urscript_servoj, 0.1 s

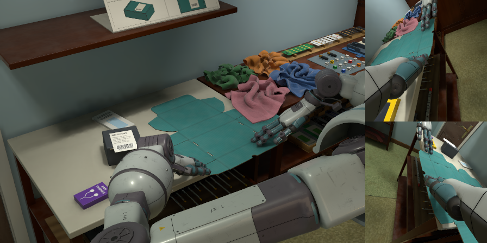R joints 61 56 -40 117 72 -65 -18, 617 -204 794, -1 -3 -100, 49 87 -3, 35, tips 72 128 92, 38 177 119, 7 189 126. L joints 81 67 -66 113 85 -51 -24, 628 260 792, -1 3 -100, -47 88 3, 37, tips 72 -128 92, 38 -178 119, 7 -192 123. Torso joints 399. Base. Camera -287 881 1732, 70 -48 -52, -57 -82 -2
servoj([1.0607, 0.9798, -0.7034, 2.0402, 1.2567, -1.1328, -0.3076]) # right
rq_move(181) # right
set_thumb([0.072, 0.128, 0.092]) # right
set_index([0.038, 0.177, 0.119]) # right
set_middle([0.007, 0.189, 0.126]) # right
servoj([1.4081, 1.1759, -1.1511, 1.9705, 1.4848, -0.8869, -0.4225]) # left
rq_move(177) # left
set_thumb([0.072, -0.128, 0.092]) # left
set_index([0.038, -0.178, 0.119]) # left
set_middle([0.007, -0.192, 0.123]) # left
set_torso([0.399])
set_base([0.000, 0.000, 0.0000])

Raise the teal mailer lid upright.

servoj([1.0743, 0.9724, -0.7142, 2.0330, 1.2591, -1.1612, -0.3086]) # right
rq_move(187) # right
set_middle([0.009, 0.184, 0.131]) # right
servoj([1.4162, 1.1685, -1.1560, 1.9640, 1.4792, -0.9136, -0.4127]) # left
rq_move(210) # left
set_thumb([0.072, -0.127, 0.092]) # left
set_middle([0.007, -0.183, 0.132]) # left
set_base([0.000, 0.000, 0.0001])
